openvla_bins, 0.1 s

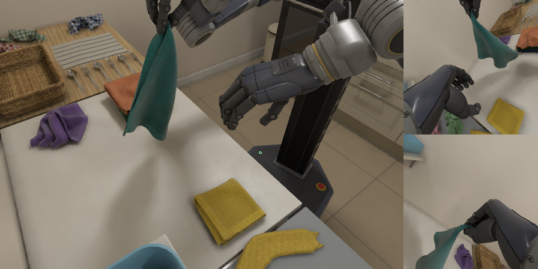R -71 -200 476, -46 72 52, -73 3 -69, 0, tips 17 39 125, 22 51 126, 4 45 125, -13 47 121, -28 49 110. L 83 -33 464, -18 64 75, 98 16 10, 46, tips 15 -16 124, 21 -77 126, 4 -77 125, -13 -78 122, -27 -80 109. Base. Camera 1415, 0 -70 -71

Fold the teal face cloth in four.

128 128 128 128 128 128 0 128 128 128 128 128 128 128 128 128 128 128 128 128 128 128 128 128 128 128 129 128 120 128 128 128 128 128 128 128 128 128 128 128 128 128 128 128 128 128 128
